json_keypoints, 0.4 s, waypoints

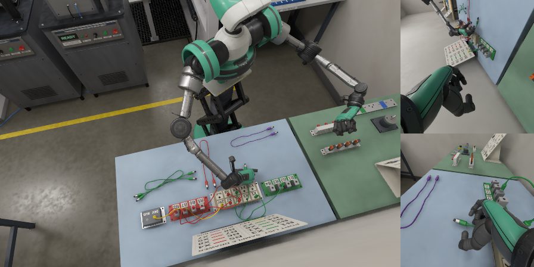R 445 -248 882, -38 31 -87, 62 79 1, 26, tips 16 18 106, 16 76 108, 6 43 75, -10 40 66, -21 39 59. L 659 176 1090, 79 -34 -51, 40 92 1, 15, tips 17 -26 106, 17 -68 108, 6 -43 74, -10 -40 66, -21 -39 59. Base. Camera 610 -649 2021, -38 27 -88, 62 78 -3
{"right": {"points": [490.5, -286.0, 986.1, 430.5, -266.4, 881.6, 459.0, -230.2, 882.2], "thumb": [15.9, 18.4, 106.4], "index": [16.4, 75.6, 107.7], "middle": [6.1, 43.4, 74.5], "ring": [-9.9, 40.1, 66.2], "little": [-21.0, 39.4, 59.1]}, "left": {"points": [563.6, 216.8, 1150.8, 665.6, 191.8, 1090.2, 651.6, 160.0, 1089.7], "thumb": [16.9, -26.1, 106.3], "index": [17.0, -68.2, 108.2], "middle": [6.4, -43.5, 73.8], "ring": [-9.6, -40.1, 65.6], "little": [-21.1, -39.2, 59.5]}, "base": [0.0, 0.0, 0.000]}

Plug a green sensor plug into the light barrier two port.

{"right": {"points": [480.4, -269.1, 951.9, 420.2, -250.0, 847.3, 448.5, -213.3, 848.0], "thumb": [16.0, 17.8, 106.0], "index": [16.3, 75.6, 107.8], "middle": [6.3, 43.3, 73.9], "ring": [-10.0, 40.2, 66.7], "little": [-21.5, 39.5, 59.2]}, "left": {"points": [563.6, 216.8, 1150.7, 665.6, 191.7, 1090.2, 651.7, 160.0, 1089.6], "thumb": [17.2, -25.3, 106.4], "index": [16.9, -68.1, 108.1], "middle": [6.4, -43.5, 73.9], "ring": [-9.6, -40.5, 65.3], "little": [-21.3, -38.8, 58.7]}, "base": [0.0, 0.2, 0.000]}
